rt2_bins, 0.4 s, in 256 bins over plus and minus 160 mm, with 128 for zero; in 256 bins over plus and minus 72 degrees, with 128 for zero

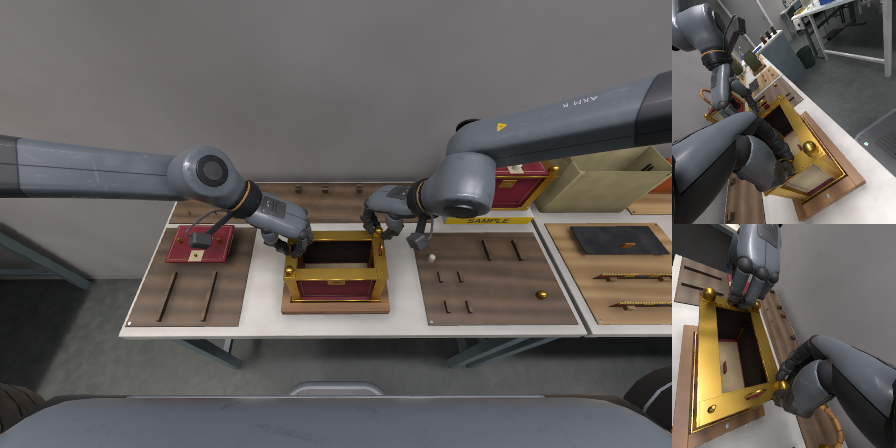R 438 -91 928, -1 -1 -100, 70 71 -1, 11, tips 16 34 123, 25 62 124, 6 62 124, -13 40 64. L 393 87 927, 0 0 -100, 0 100 0, 0, tips 17 -38 123, 24 -53 124, 6 -53 124, -14 -43 56. Base. Head 0 55. Camera 121 0 1405, 57 0 -82, 0 -100 0

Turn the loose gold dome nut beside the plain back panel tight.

0 129 128 129 128 127 72 255 130 135 124 128 123 126 128 123 126 128 128 124 128 128 128 128 128 128 255 128 128 128 128 128 128 128 128 128 128 128 128 128 128 128 128 128
